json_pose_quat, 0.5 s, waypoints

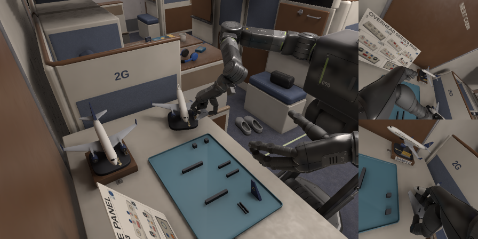R 515 -231 108, 2 -1 -100, 86 -51 2, 19, tips 17 23 106, 17 69 108, 6 45 64, -10 42 57, -22 42 52. L 592 194 366, 7 -98 -16, -93 -13 34, 96, tips 15 12 123, 21 -106 124, 4 -106 125, -13 -107 122, -28 -104 102. Base. Camera 928 464 694, -31 -73 -60, -91 41 -3
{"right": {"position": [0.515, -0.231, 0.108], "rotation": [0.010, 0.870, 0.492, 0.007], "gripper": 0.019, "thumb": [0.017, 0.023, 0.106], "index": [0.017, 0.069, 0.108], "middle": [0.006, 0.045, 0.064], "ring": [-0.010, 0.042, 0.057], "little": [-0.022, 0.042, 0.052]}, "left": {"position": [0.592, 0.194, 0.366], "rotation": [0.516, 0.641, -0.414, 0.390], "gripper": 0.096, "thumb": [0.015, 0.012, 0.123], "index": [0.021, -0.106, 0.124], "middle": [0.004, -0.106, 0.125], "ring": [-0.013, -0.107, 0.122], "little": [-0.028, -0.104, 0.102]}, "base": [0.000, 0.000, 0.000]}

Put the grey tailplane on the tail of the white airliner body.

{"right": {"position": [0.508, -0.360, 0.143], "rotation": [0.011, 0.976, 0.219, -0.001], "gripper": 0.004, "thumb": [0.017, 0.025, 0.105], "index": [0.018, 0.065, 0.106], "ring": [-0.010, 0.041, 0.058], "little": [-0.021, 0.042, 0.052]}, "left": {"position": [0.592, 0.193, 0.366], "rotation": [0.515, 0.641, -0.414, 0.390]}}
